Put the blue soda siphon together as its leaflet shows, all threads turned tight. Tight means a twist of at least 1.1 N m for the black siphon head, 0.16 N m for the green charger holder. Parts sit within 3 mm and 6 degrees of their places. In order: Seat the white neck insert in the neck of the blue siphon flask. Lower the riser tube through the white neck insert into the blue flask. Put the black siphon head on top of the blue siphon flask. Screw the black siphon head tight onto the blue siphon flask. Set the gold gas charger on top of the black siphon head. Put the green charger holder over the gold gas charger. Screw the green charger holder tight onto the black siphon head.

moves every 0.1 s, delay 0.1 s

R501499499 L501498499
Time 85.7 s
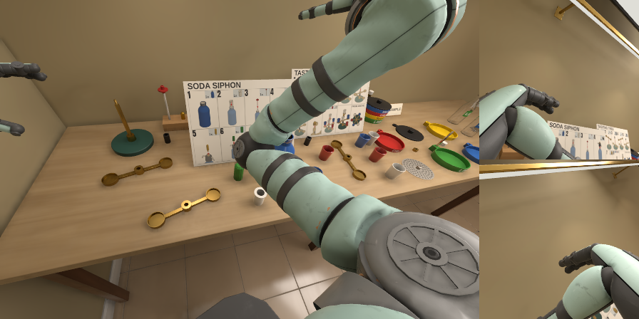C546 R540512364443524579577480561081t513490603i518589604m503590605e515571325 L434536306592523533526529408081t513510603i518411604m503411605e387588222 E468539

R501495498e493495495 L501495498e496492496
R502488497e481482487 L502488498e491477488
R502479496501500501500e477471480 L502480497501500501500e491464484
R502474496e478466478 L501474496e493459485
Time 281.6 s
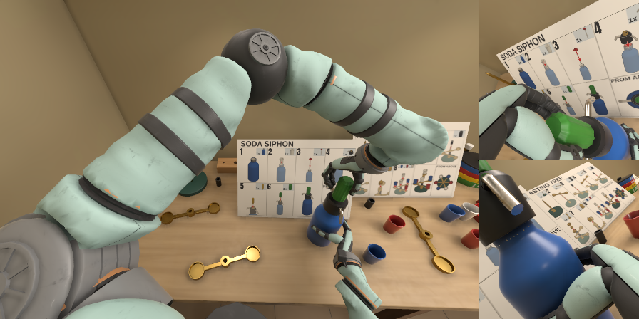C541 R564640329453523585588502548076t514496604i519585604m505585605e563630207 L563596329514598486562480424035t513485605i518437606m504438606e503520317 E534538

Lt500501500i500506500m500506500
Li500501500m500506500
Lm500506500
L500499499t500497499i500503499m500501499
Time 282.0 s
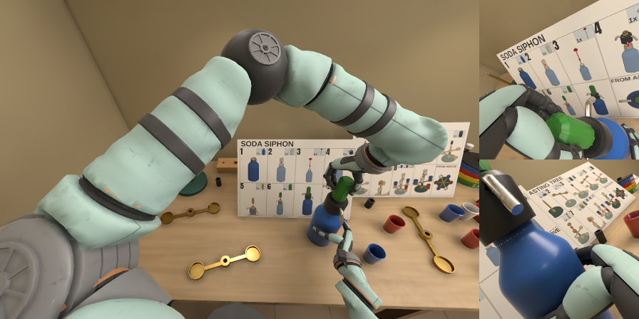C541 R564640329453523585588502548076t515496604i519585604m505585605e563630207 L563596329514598486562480424030t513486605i518441606m503446606e503520317 E534538

Lt501487498i500510498m500503498
Lt501479495i499515496m500505497
L500498499500501500500t501479495i499515496m500507497
L500498500500508500500i499515495
L500499500500517500500i500516495m501507497
L500499501500530500500t502480495
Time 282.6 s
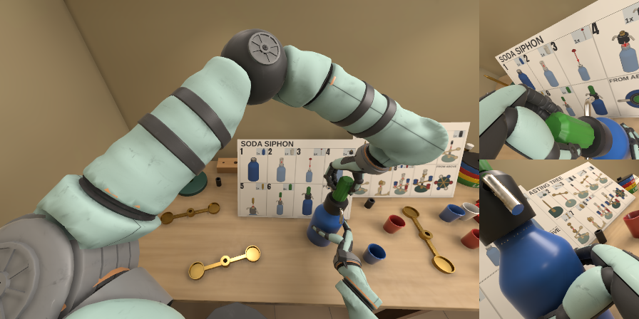C541 R564640329453523585588502548076t514496604i519585604m505585605e563630207 L563596329513598485558481421026t513482604i518442606m503446605e503520318 E534538

L500499501499541500500i499516495
L501499501499547499500t502479494m500507497
L502499500499551499500t502478494i498517495m500508497
L502499499500553500500t502476493i499519494
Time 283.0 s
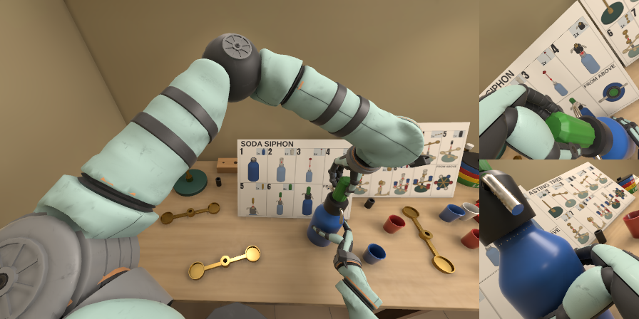C541 R564640329453523585588502548076t514496604i519585604m505585605e563630207 L563597330502598481505481402025t513482604i518442605m503446605e494522326 E534538

L501499499500553500500t502473491i500521493m501509496
L501499499499552500500
L501499498499552500500m501510496
L501499497499553500500t502474492
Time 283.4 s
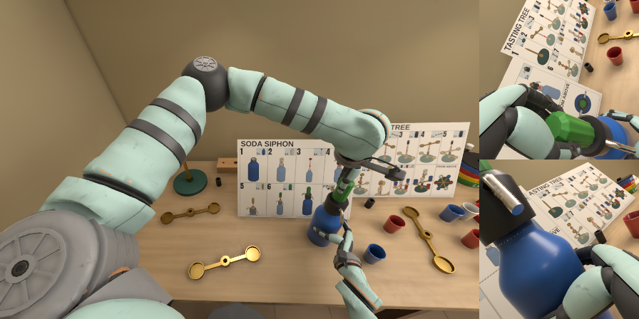C541 R564640329453523585588502548076t515496604i519585604m505585605e563630207 L564596330487598486432481429025t513481604i519442606m503446605e482532336 E534538

L501499497499553500500
L501499497499552501500
L501499497499552501500
L500499496499553501500
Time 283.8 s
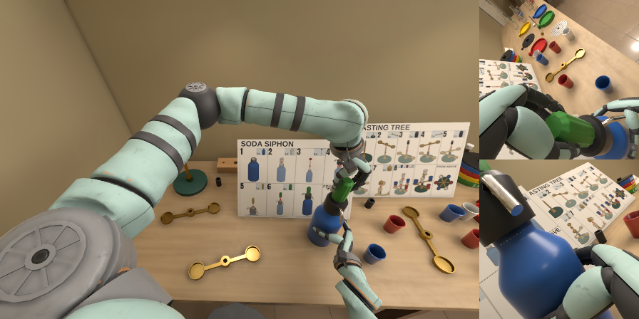C541 R564640329453523585588502548076t514496604i519584604m505585605e563630207 L564596330481598498402481490024t513481604i520442606m503447605e478544339 E534538

L499499496499553501500
L499500496500553501500
L498500496501553501500
L498499496501553501500t504474491
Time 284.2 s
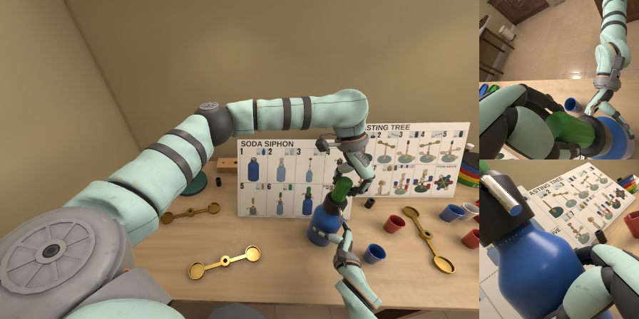C541 R564640329453523585588501548076t514496604i520584604m505584605e563630207 L565597329486598513432481571024t512482604i520442606m503447605e485553337 E534538

L498499497501553501500
L497500498501553501500
Rt501550492i498474501 L497499499501551501500
L497499500502544501500
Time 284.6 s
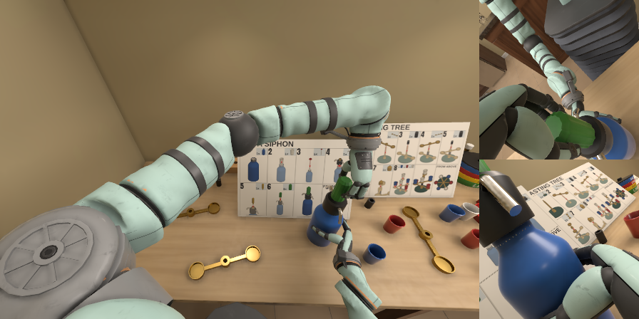C541 R563640329453523585588501548076t514496604i520584604m505585605e563630207 L564597328501598519505481598024t513482604i520443606m503447605e498554330 E534538

L497499500502534500500
L498499500502519500500
L498499501501506500500
Lt504473491i496521492m501508497
